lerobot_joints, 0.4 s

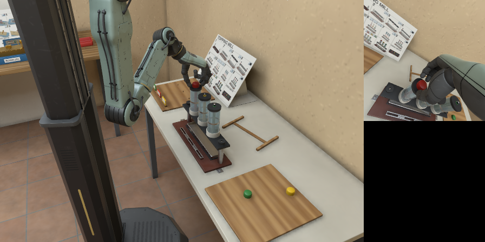R joints -61 -10 133 -30 -94 40, 342 283 276, 5 1 -100, 98 19 5, 38, tips 20 27 148, 31 85 150, 8 84 150, -13 49 72. Torso joints 799. Base. Camera 232 -888 898, 3 82 -58, 100 -5 -2
{"j1.pos": -60.9, "j2.pos": -10.2, "j3.pos": 133.0, "j4.pos": -29.6, "j5.pos": -93.9, "j6.pos": 40.2, "grip.pos": 33, "thumb_x.pos": 19.6, "thumb_y.pos": 26.7, "thumb_z.pos": 148.4, "index_x.pos": 31.4, "index_y.pos": 84.7, "index_z.pos": 150.3, "middle_x.pos": 7.6, "middle_y.pos": 83.7, "middle_z.pos": 149.6, "ring_x.pos": -13.2, "ring_y.pos": 49.2, "ring_z.pos": 72.0, "t1.pos": 799.2, "forward.pos": 0.0, "left.pos": 0.0, "turn_left.pos": 0.0}

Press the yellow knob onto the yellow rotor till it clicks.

{"j1.pos": -60.9, "j2.pos": -10.1, "j3.pos": 133.2, "j4.pos": -29.6, "j5.pos": -94.2, "j6.pos": 40.0, "grip.pos": 33, "thumb_x.pos": 19.6, "thumb_y.pos": 27.7, "thumb_z.pos": 148.4, "index_x.pos": 31.0, "index_y.pos": 85.3, "index_z.pos": 149.3, "middle_x.pos": 7.6, "middle_y.pos": 85.2, "middle_z.pos": 149.6, "ring_x.pos": -13.2, "ring_y.pos": 48.2, "ring_z.pos": 79.0, "t1.pos": 799.3, "forward.pos": 0.0, "left.pos": 0.0, "turn_left.pos": 0.0}
